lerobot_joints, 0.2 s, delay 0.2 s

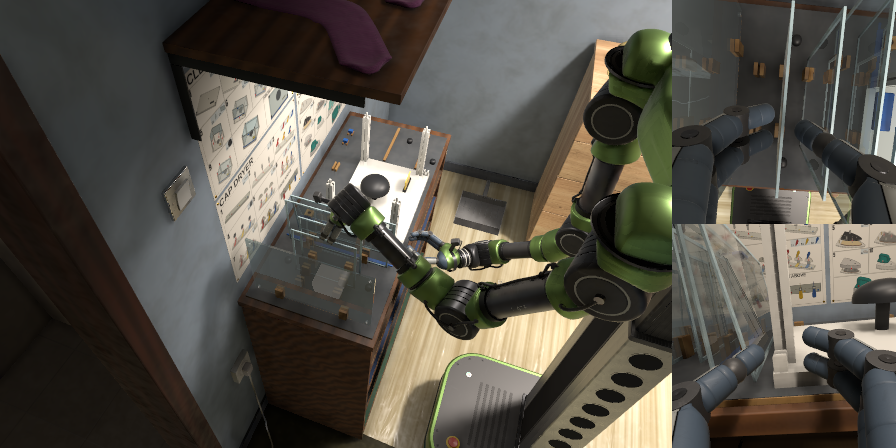R joints 18 -14 59 118 -76 -57, 457 -196 854, 98 3 19, 3 -100 -1, 30, tips 0 -24 145, 12 23 147, -12 23 146. L joints -17 26 92 33 -87 107, 654 0 1046, 34 0 -94, 0 -100 0, 16, tips 0 17 145, 12 -16 146, -12 -16 146. Torso joints 708. Base. Camera 319 803 2105, 24 -60 -76, -93 -36 0
{"right_j1.pos": 17.9, "right_j2.pos": -13.7, "right_j3.pos": 59.4, "right_j4.pos": 117.9, "right_j5.pos": -75.8, "right_j6.pos": -57.1, "right_grip.pos": 24, "right_thumb_x.pos": 0.0, "right_thumb_y.pos": -24.1, "right_thumb_z.pos": 145.1, "right_index_x.pos": 11.5, "right_index_y.pos": 22.8, "right_index_z.pos": 146.8, "right_middle_x.pos": -11.5, "right_middle_y.pos": 22.6, "right_middle_z.pos": 146.5, "left_j1.pos": -16.9, "left_j2.pos": 25.8, "left_j3.pos": 92.3, "left_j4.pos": 32.5, "left_j5.pos": -87.1, "left_j6.pos": 107.1, "left_grip.pos": 12, "left_thumb_x.pos": 0.0, "left_thumb_y.pos": 17.0, "left_thumb_z.pos": 145.3, "left_index_x.pos": 11.5, "left_index_y.pos": -15.8, "left_index_z.pos": 146.2, "left_middle_x.pos": -11.5, "left_middle_y.pos": -15.6, "left_middle_z.pos": 146.4, "t1.pos": 707.5, "forward.pos": 0.0, "left.pos": 0.0, "turn_left.pos": 0.0}

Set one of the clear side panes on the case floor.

{"right_j1.pos": 17.9, "right_j2.pos": -13.7, "right_j3.pos": 59.4, "right_j4.pos": 117.9, "right_j5.pos": -75.8, "right_j6.pos": -57.1, "right_grip.pos": 24, "right_thumb_x.pos": 0.0, "right_thumb_y.pos": -24.2, "right_thumb_z.pos": 145.0, "right_index_x.pos": 11.5, "right_index_y.pos": 22.9, "right_index_z.pos": 146.8, "right_middle_x.pos": -11.5, "right_middle_y.pos": 22.3, "right_middle_z.pos": 146.4, "left_j1.pos": -16.4, "left_j2.pos": 26.0, "left_j3.pos": 85.0, "left_j4.pos": 33.1, "left_j5.pos": -81.4, "left_j6.pos": 102.9, "left_grip.pos": 13, "left_thumb_x.pos": 0.0, "left_thumb_y.pos": 17.5, "left_thumb_z.pos": 145.8, "left_index_x.pos": 11.5, "left_index_y.pos": -16.2, "left_index_z.pos": 146.3, "left_middle_x.pos": -11.5, "left_middle_y.pos": -15.9, "left_middle_z.pos": 146.5, "t1.pos": 707.5, "forward.pos": 0.1, "left.pos": -0.2, "turn_left.pos": 0.0}
